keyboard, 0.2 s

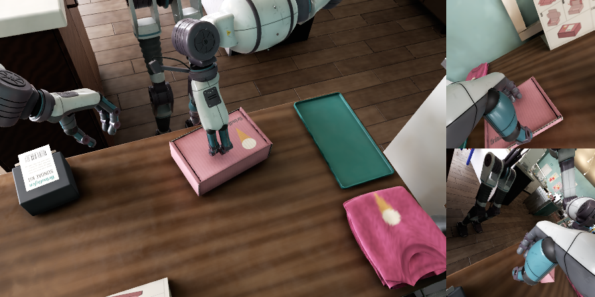R -277 702 495, 22 97 -12, 62 -4 79, 33, tips 21 30 153, 30 84 154, 6 84 154. L -15 724 518, -9 99 14, -53 -16 83, 80, tips 21 -10 154, 30 -109 155, 6 -110 155. Base. Camera 835, 4 84 55, 100 -4 0

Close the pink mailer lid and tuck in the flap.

R> a6 f1 w2 k2 q1 j1 x3 thumb 0 3 -1 index 0 -2 0 L> d2 r11 e1 z8
